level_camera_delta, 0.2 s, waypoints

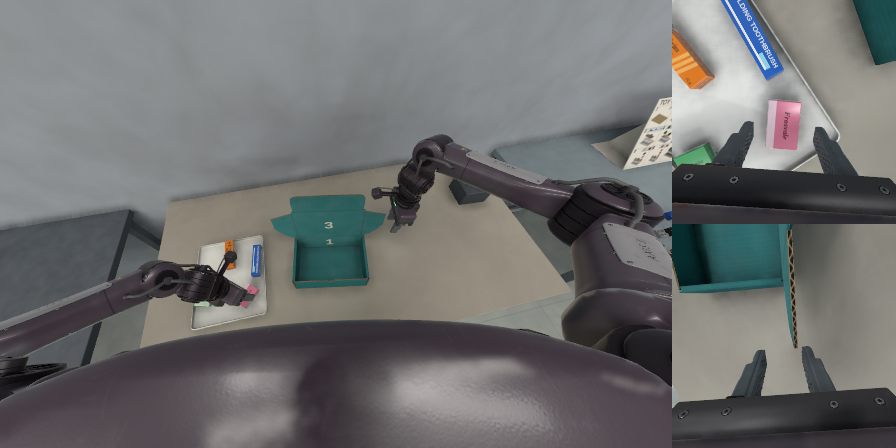R 186 625 385, -7 100 -1, -5 0 100, 40. L -301 719 188, 10 98 18, 89 0 -46, 68. Base. Camera 791, 0 85 52, 100 0 0

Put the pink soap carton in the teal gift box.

R500500500500500500500 L500500500 B500500500
